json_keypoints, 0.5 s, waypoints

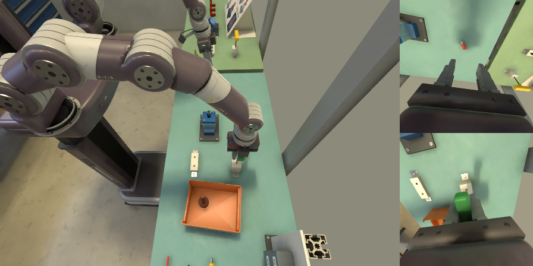R 571 -184 975, 0 0 -100, 100 -1 0, 24. L 463 257 1049, 19 3 -98, 1 100 3, 50. Base. Camera 479 -482 1602, -7 53 -85, 100 4 -6
{"right": {"points": [572.0, -183.5, 1094.6, 549.7, -183.9, 974.7, 593.3, -184.1, 974.5]}, "left": {"points": [440.7, 253.7, 1166.4, 463.3, 292.4, 1049.7, 462.6, 222.3, 1047.4]}, "base": [0.0, 0.0, 0.000]}

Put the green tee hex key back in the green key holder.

{"right": {"points": [571.9, -183.6, 1055.1, 561.2, -183.9, 935.2, 581.2, -184.0, 935.1]}, "left": {"points": [440.8, 253.8, 1166.3, 463.3, 292.4, 1049.6, 462.6, 222.4, 1047.3]}, "base": [0.1, 0.0, 0.000]}
